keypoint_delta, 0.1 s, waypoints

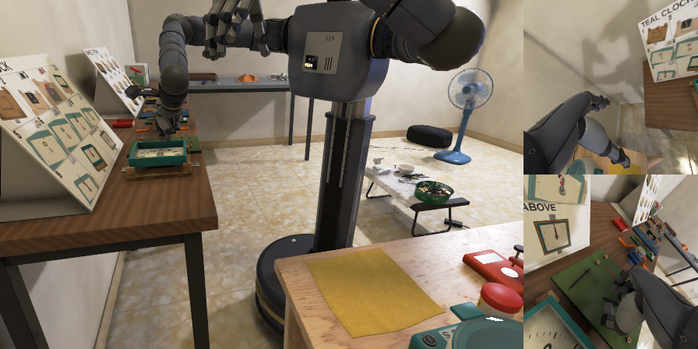R -282 288 867, 0 100 0, -52 0 85, 10, tips 17 29 107, 18 65 108, 6 43 74, -10 40 66, -21 39 60. L -35 14 525, 0 100 0, 69 0 72, 96, tips 15 12 123, 21 -106 124, 4 -106 125, -13 -107 122, -28 -104 102. Base. Camera 1166, 1 40 92, 100 -2 0

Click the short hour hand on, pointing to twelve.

R518492511504500498496500503i501500500m500500500r500500500l500500500 L500500500 B500500500
